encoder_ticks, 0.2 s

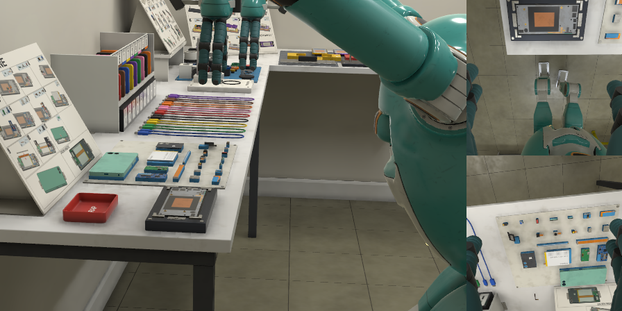R joints 150 89 -94 111 -62 98 144, 445 -262 1004, 0 0 -100, 0 100 0, 126, tips 0 -75 146, 12 74 147, -12 74 147. L joints 150 64 -87 99 -58 97 -23, 468 114 1036, 0 0 -100, 0 -100 0, 126, tips 0 75 145, 12 -74 147, -12 -74 147. Torso joints 338. Base. Camera 260 1472 1251, 12 -96 -26, -99 -13 2
3753,3058,983,3313,1345,3163,3681,126,0,-75,146,12,74,147,-12,74,147,3755,2777,1057,3171,1388,3154,1790,126,0,75,145,12,-74,147,-12,-74,147,338,0,0,2048

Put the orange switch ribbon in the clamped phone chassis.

3755,3060,984,3316,1346,3164,3683,126,0,-75,146,12,74,147,-12,74,147,3756,2779,1058,3174,1389,3155,1792,126,0,75,145,12,-74,147,-12,-74,147,338,47,-5,2065
